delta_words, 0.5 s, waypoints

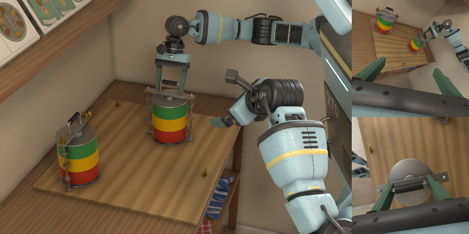R -20 863 1589, -12 94 -33, -95 -1 31, 73. L 131 636 1079, -37 55 75, 68 -38 62, 110. Base. Camera 1074, 0 53 85, 100 0 0

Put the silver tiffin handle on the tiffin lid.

R down 1 tipaway 0 open 17 L right 0 B500500500
